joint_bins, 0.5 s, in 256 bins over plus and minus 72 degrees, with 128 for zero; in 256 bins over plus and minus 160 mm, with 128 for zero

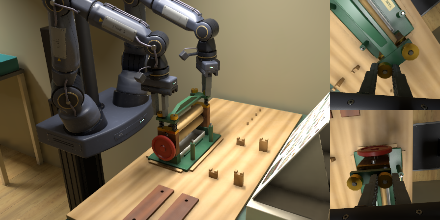R joints -44 20 -27 106 -12 63 -66, 402 -126 204, 1 0 -100, -100 0 -1, 23. L joints -63 42 -63 95 19 67 43, 452 104 203, 0 0 -100, -70 71 0, 23. Torso joints 553. Base. Camera 995 -989 691, -50 76 -42, 84 54 -5

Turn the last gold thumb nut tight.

112 132 108 128 137 127 219 28 141 116 153 129 108 124 46 28 129 128 128 128
